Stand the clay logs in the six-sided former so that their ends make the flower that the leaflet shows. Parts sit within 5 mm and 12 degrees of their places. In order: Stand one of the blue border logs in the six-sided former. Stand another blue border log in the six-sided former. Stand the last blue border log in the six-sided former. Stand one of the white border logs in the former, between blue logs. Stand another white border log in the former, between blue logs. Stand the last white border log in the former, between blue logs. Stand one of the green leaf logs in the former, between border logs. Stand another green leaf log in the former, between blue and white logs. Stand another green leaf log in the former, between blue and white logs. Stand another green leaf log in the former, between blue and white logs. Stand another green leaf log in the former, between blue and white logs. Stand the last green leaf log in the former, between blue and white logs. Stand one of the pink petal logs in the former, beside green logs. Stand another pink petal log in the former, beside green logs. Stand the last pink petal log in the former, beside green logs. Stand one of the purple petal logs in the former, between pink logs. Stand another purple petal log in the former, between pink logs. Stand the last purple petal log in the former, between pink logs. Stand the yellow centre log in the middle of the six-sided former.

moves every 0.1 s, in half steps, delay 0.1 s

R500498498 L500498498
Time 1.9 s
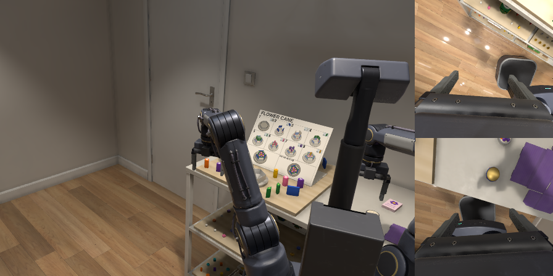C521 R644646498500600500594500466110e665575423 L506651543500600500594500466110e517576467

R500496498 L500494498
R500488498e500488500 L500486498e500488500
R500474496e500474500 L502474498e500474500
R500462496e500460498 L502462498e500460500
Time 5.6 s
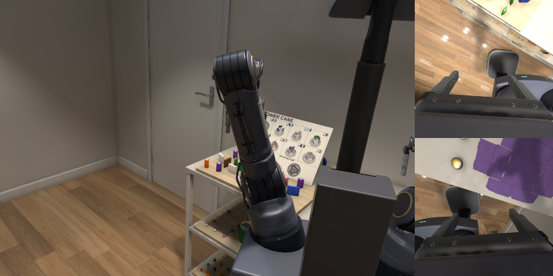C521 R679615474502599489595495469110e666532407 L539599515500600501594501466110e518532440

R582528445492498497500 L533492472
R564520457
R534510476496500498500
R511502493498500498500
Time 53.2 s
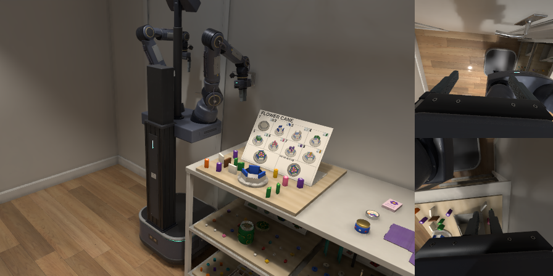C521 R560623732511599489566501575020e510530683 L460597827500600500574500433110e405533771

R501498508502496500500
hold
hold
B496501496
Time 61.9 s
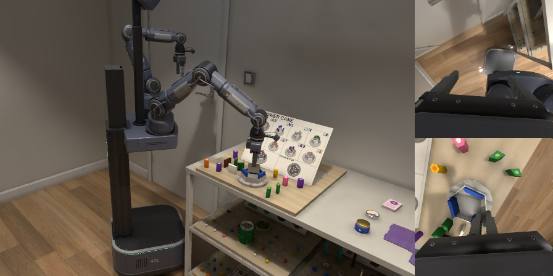C521 R561664589500600500478500402008e499562608 L459597779500600500532500405110e383533757

hold
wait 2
R496496502
hold
hold
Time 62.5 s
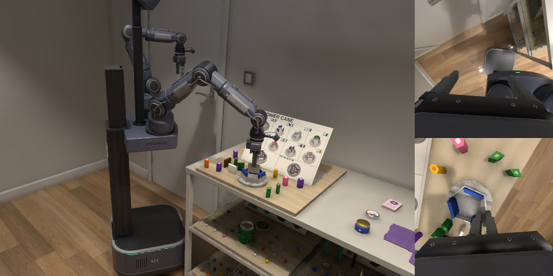C521 R561664589500600499479499402008e499562608 L459597779500600500532500405110e383533757

hold
R496510498
R496520496
R496524498
R500522504
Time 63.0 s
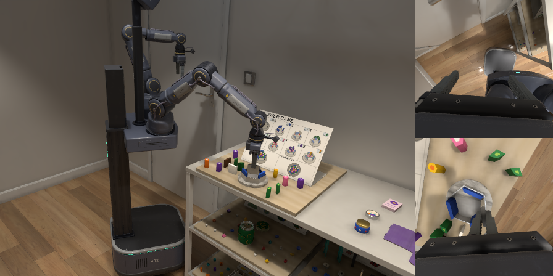C521 R561667588500600499479499402008e500563608 L459597779500600500532500405110e383533757

R499528506
R498534504
R498536500
R498530500
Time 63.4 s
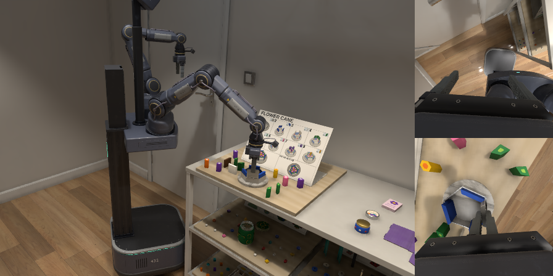C521 R561673589500600499479499402008e502566607 L459597779500600500532500405110e383533757

R498518500
hold
hold
hold
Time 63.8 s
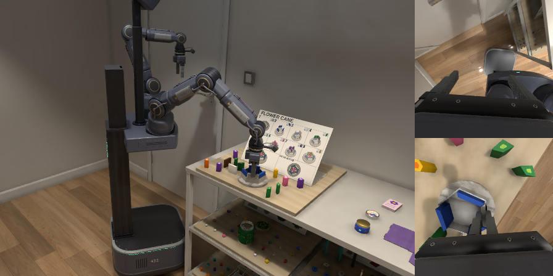C521 R561677589500600499479499402008e503568607 L459597779500600500532500405110e383533757

R496498500502500500517
hold
R498498500
hold
hold
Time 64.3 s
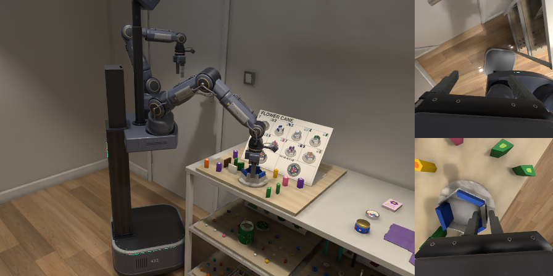C521 R561677589500600500479500402026e503569606 L459597779500600500532500405110e383533757

hold
R495482507498502500500
R492454519498506498500
R485442548498514498500
R476454589498524498500
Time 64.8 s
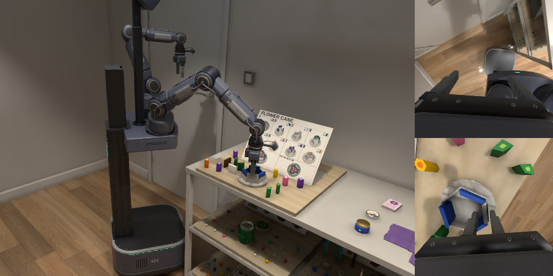C521 R561674590500600499477499403025e502565608 L459597779500600500532500405110e383533757

R469474616498532498500
R466480629498536498500
R466480625498538498500
R465480623498536496500e486460556
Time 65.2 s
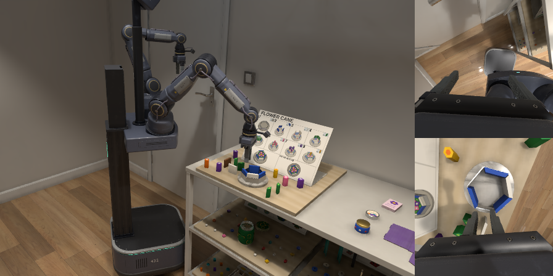C521 R554666616501600497454498411025e498551623 L459597779500600500532500405110e383533757

R470482624498536496500e490468555
R476486627498536498500
R486494628500536500500
R494500629500534500500
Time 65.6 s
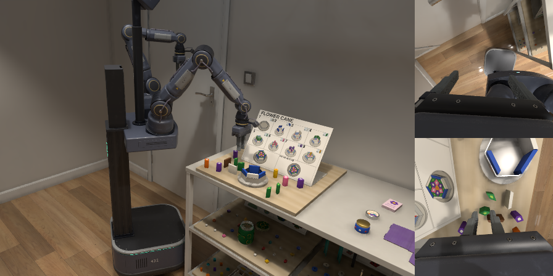C521 R550663638503600495435498424025e497546632 L459597779500600500532500405110e383533757

R500504631500534500500
R507506632500534500500
R510510630502534500500
R516510627502534500500
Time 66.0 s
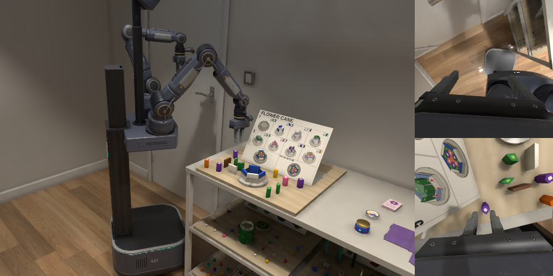C521 R550664669501600494417497445025e503548653 L459597779500600500532500405110e383533757

R532510621502534500500
R555512611504536500500
R577514596506540499500
R593514580508540497500e549578547
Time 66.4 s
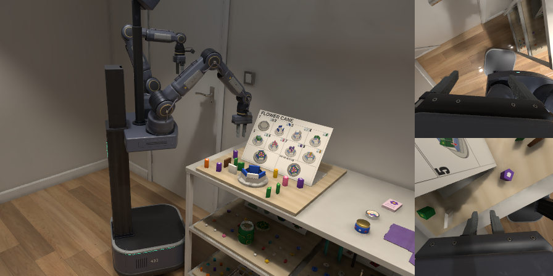C521 R559667694499600496405498468025e509559669 L458597779500600500532500405110e383533757

R594518566508536497500
R576524546508526497500
R549520527506516497500
R521510510
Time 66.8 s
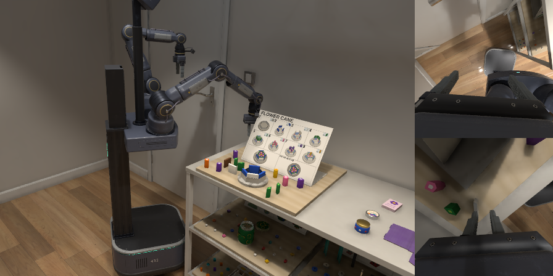C521 R577672707500600500400500491025e517574676 L459597779500600500532500405110e383533757

R504502500502502500500
hold
hold
R502516498498500498500
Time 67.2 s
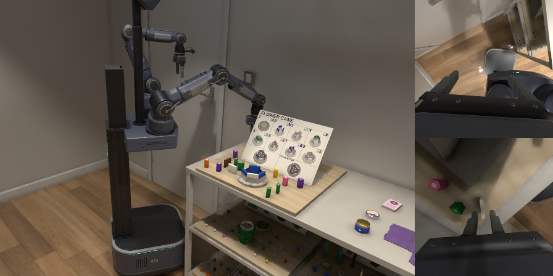C521 R578672707499600501400500493025e518575676 L458597779500600500532500405110e383533757

R504536496
R504542498498502498500
R502532498
R498518500500500500500
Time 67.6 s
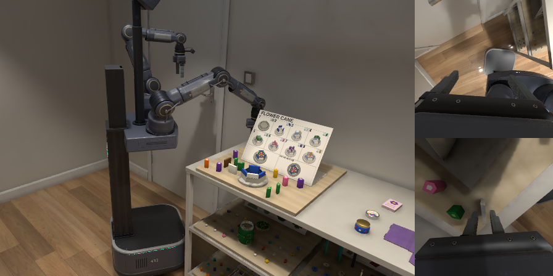C521 R579679707500600500400500494025e519579677 L459597779500600500532500405110e383533757

hold
hold
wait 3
R500498496
hold
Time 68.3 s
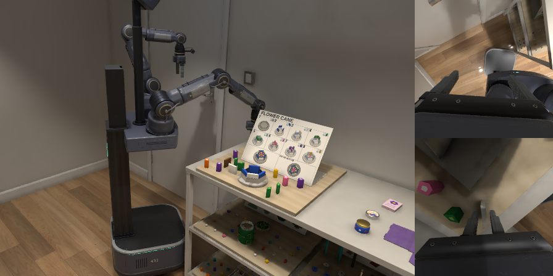C521 R579681707500600500400500493025e520580678 L458597779500600500532500405110e383533757

hold
hold
R498498498500500500482
hold
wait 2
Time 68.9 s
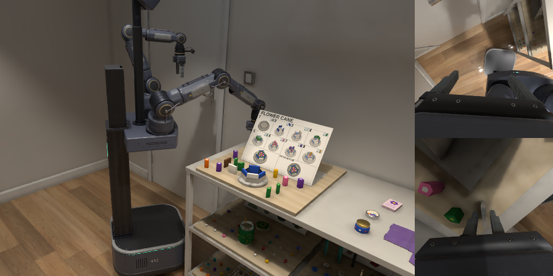C521 R579681707500600500400500493020e520580677 L459597779500600500532500405110e383533757

hold
hold
R498494500
R498466500500500500497
